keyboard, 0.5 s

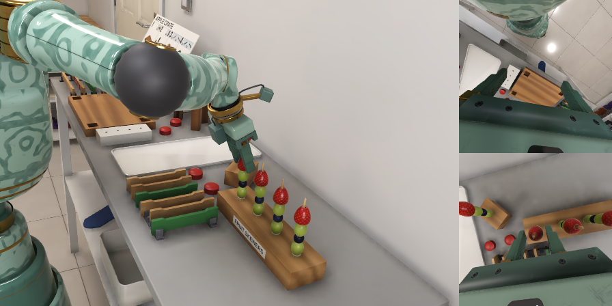R 65 417 832, 34 92 17, 47 -1 -88, 40. L -457 266 1142, 0 100 0, -74 0 67, 110. Base. Camera 548, 4 43 90, 100 -8 0

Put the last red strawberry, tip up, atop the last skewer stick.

R> a36 r42 w8 k2 j5
